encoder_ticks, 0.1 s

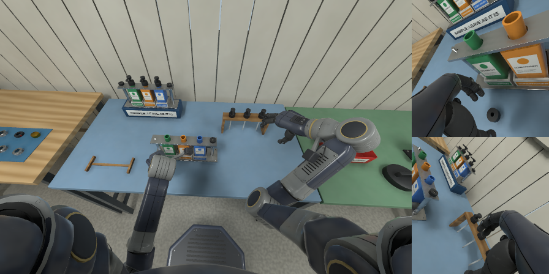R joints -10 32 44 115 33 -113 -61, 471 -227 228, 33 10 -94, 67 68 31, 70, tips 15 4 124, 24 89 125, 6 90 126, -10 40 66, -21 39 60. L joints 37 -10 -50 118 -34 -85 43, 390 198 57, 0 0 -100, -79 -61 0, 60, tips 15 -9 124, 24 -85 126, 6 -84 125, -10 -40 66, -21 -39 59. Torso joints 609. Base. Camera 107 4 662, 60 3 -80, 5 -100 0
1939,2406,2543,3359,2423,768,1356,70,15,4,124,24,89,125,6,90,126,-10,40,66,-21,39,60,2464,1937,1483,3391,1656,1085,2541,60,15,-9,124,24,-85,126,6,-84,125,-10,-40,66,-21,-39,59,609,0,0,2048

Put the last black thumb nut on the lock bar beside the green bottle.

1940,2407,2543,3359,2423,768,1356,70,14,4,125,23,89,125,6,89,126,-10,40,66,-21,39,59,2464,1924,1495,3376,1653,1113,2542,40,15,-21,124,24,-74,126,6,-72,125,-10,-40,66,-21,-39,59,609,0,0,2048
